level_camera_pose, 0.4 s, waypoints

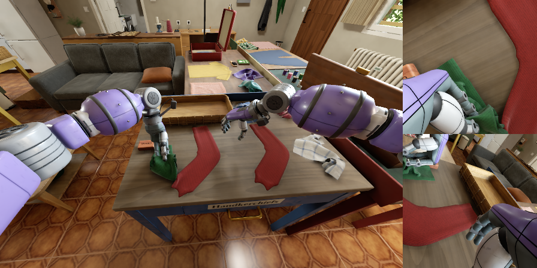R 128 390 393, 0 100 0, -77 0 64, 53, tips 15 13 124, 21 80 125, 4 81 125, -13 80 122. L -135 419 292, 23 50 -83, 13 -86 -49, 1, tips 14 -36 125, 21 -52 126, 3 -53 126, -12 -47 122. Base. Head -5 45. Camera 1268, 0 71 71, 100 0 0
R532598348500600500423500564053t500500500i500500500m500500500r500500500 L466605323523550417513414451001t500500500i500500500m500500500r500500500 B500500500 E500500

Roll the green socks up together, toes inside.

R532598348500600500423500564052 L466606325523552417513414450000t504478492i499513495m501507496r500499499 E500501
